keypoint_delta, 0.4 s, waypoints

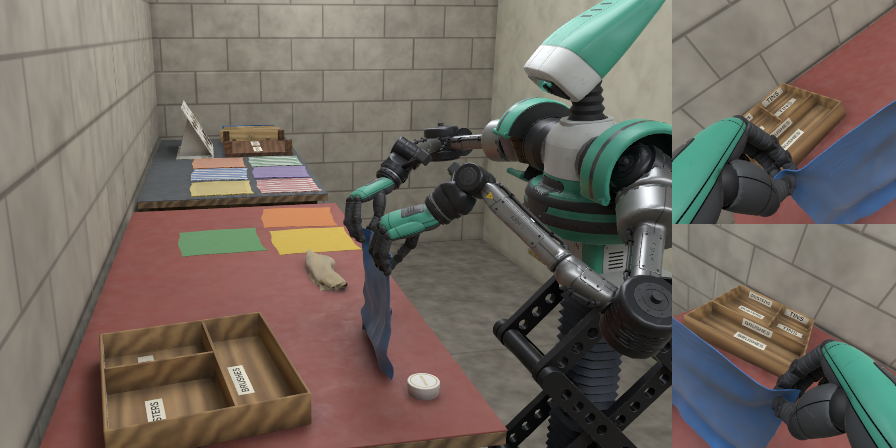R 64 422 1360, -4 94 -35, -91 -18 -36, 0, tips 16 47 121, 21 58 126, 4 55 124, -13 52 122, -27 53 109. L 99 406 1147, -17 96 20, 98 18 -4, 0, tips 15 -45 122, 22 -57 125, 4 -54 124, -12 -51 122, -27 -52 109. Base. Camera 641, 0 28 96, 100 0 0

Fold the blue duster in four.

R482534499487498494488495494t502515493i499486494m500495498r500500500l500500500 L480533495486498501487496501t502482492i498514494m500504498r500499500l500500500 B500500500
